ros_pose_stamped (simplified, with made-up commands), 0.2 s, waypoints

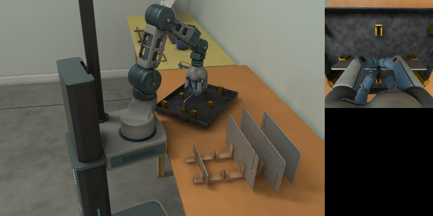R 464 215 73, 1 0 -100, 97 -22 1, 3, tips 0 -11 156, 11 0 156, 0 11 156, -11 0 156. Base. Camera -308 -1031 850, 36 78 -51, 91 -42 1
pose: {position: {x: 0.4641, y: 0.2146, z: 0.0727}, orientation: {x: 0.782, y: 0.624, z: 0.005, w: 0.004}}
gripper: {position: 0.0031}
thumb: {thumb_x: 0.0000, thumb_y: -0.0110, thumb_z: 0.1559}
index: {index_x: 0.0110, index_y: 0.0000, index_z: 0.1564}
middle: {middle_x: 0.0000, middle_y: 0.0111, middle_z: 0.1565}
ring: {ring_x: -0.0112, ring_y: 0.0000, ring_z: 0.1563}
base: {forward: 0.0000, left: 0.0000, turn_left: 0.000}

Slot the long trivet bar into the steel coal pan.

pose: {position: {x: 0.4641, y: 0.2147, z: 0.0606}, orientation: {x: 0.781, y: 0.624, z: 0.006, w: 0.004}}
gripper: {position: 0.0000}
thumb: {thumb_x: 0.0000, thumb_y: 0.0140, thumb_z: 0.1388}
index: {index_x: -0.0277, index_y: 0.0000, index_z: 0.1226}
middle: {middle_x: 0.0000, middle_y: -0.0289, middle_z: 0.1215}
ring: {ring_x: 0.0276, ring_y: 0.0000, ring_z: 0.1234}
